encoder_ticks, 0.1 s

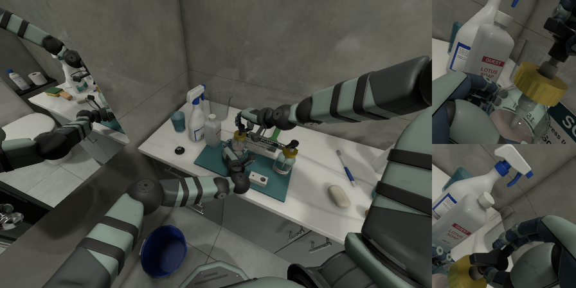R joints 151 21 -1 115 -14 10 -36, 562 -212 184, 27 11 -96, 90 33 29, 22, tips 13 27 103, 21 61 105, 6 63 105, -9 36 47. L joints 72 -12 68 72 -18 78 -7, 563 -205 83, 68 -69 -26, -71 -70 0, 64, tips 14 -2 104, 18 -78 105, 4 -79 105, -10 -77 102. Torso joints 735. Base. Head -12 48. Camera 131 -18 607, 65 -14 -75, -21 -98 0
3769,2286,2032,3354,1888,2158,1638,22,13,27,103,21,61,105,6,63,105,-9,36,47,2872,1914,2819,2872,1838,2938,1967,64,14,-2,104,18,-78,105,4,-79,105,-10,-77,102,735,0,0,2048,1912,2595

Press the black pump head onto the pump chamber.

3774,2284,2031,3355,1894,2150,1643,22,13,26,103,21,59,105,5,63,104,-9,36,47,2875,1916,2821,2878,1837,2940,1966,63,14,-3,105,18,-79,105,4,-79,105,-10,-78,102,735,0,0,2048,1913,2594
